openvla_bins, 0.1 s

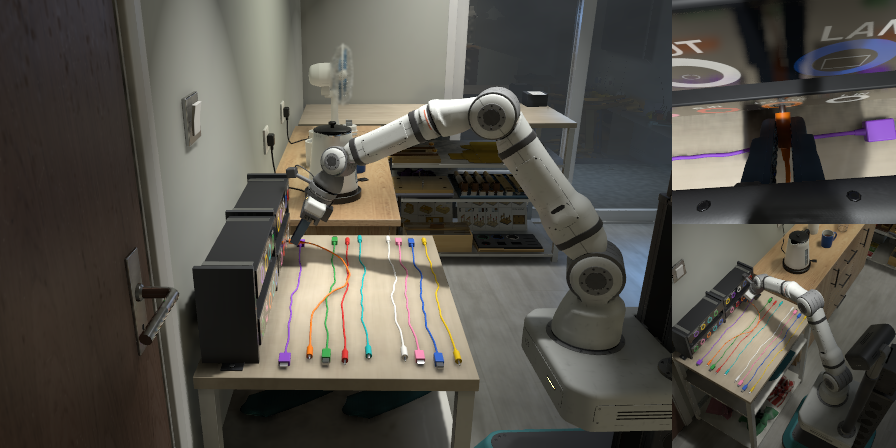R -99 35 1487, -48 82 33, 3 -36 93, 11. Base. Camera 624, -1 -93 -36

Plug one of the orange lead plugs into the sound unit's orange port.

126 128 128 128 128 128 0 128 128 128
